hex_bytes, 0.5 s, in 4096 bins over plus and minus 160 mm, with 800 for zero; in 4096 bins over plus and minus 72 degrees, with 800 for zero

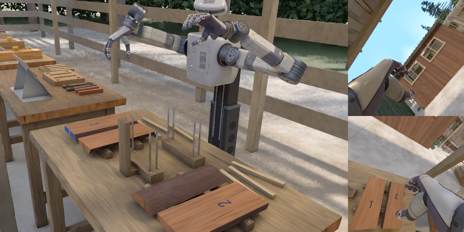R -249 274 1490, 6 99 -8, -95 3 -30, 70, tips 15 5 125, 21 90 125, 4 91 125, -12 92 122, -27 92 108. L 64 132 1170, -64 46 -62, 55 84 6, 48, tips 15 -16 124, 21 -79 126, 4 -79 125, -12 -79 122, -27 -81 109. Base. Camera 688, 1 35 94, 100 -3 0

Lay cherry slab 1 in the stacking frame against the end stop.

7F183096F80A86F96C3AC8008008008008008008008008008008008007FE80D80699F6C2792B735F2B048278017D87FF7FF82C804801822801800800800800800800800800800
